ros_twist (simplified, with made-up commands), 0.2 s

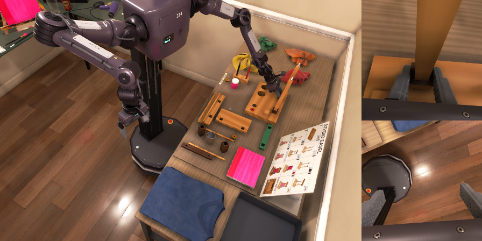R 321 -401 1147, 0 0 -100, 0 -100 0, 110. L 586 552 843, 71 18 -68, 25 -97 0, 31. Base. Camera 865 -723 2000, -41 45 -80, 71 70 3

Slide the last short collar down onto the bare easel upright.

right_twist: {linear: {x: 0.000, y: 0.000, z: 0.000}, angular: {x: 0.00, y: 0.00, z: 0.00}}
right_gripper: {position: 0.110}
left_twist: {linear: {x: 0.000, y: 0.000, z: 0.000}, angular: {x: 0.00, y: 0.00, z: 0.00}}
left_gripper: {position: 0.050}
cmd_vel: {linear: {x: 0.000, y: 0.000}, angular: {z: 0.00}}
